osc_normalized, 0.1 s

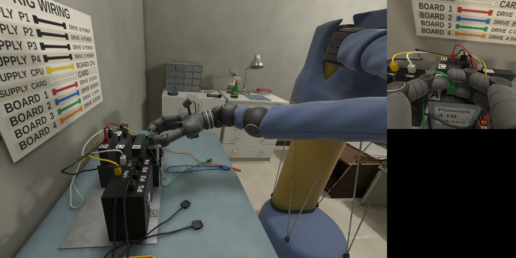R 283 -991 981, 4 -96 -28, -100 -5 2, 1, tips 0 -15 157, 15 2 158, -15 14 160. Base. Camera 787 -902 1231, -91 9 -41, 7 100 7

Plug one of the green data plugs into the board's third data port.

[-0.002, -0.001, -0.006, 0.000, 0.000, 0.000, 1.00, 0.000, 0.000, 0.000, 0.000, 0.000, 0.000, 0.000, 0.000, 0.000, 0.000, 0.000, 0.000]
